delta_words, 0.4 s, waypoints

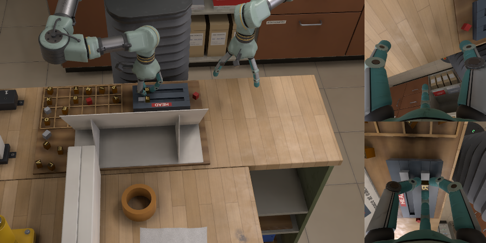R -95 1318 1186, -2 100 0, 41 1 91, 20, tips 0 -18 147, 15 9 147, -16 9 147. L 226 1224 1195, 0 100 0, -98 0 -19, 142, tips 0 82 147, 71 -41 147, -71 -41 147. Base. Camera 2214, 2 78 62, 100 -2 0

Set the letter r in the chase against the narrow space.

R left 12 cw 1 tipright 1 open 11t500496500i506503500m496502500 L up 1 tipaway 0 B500500500
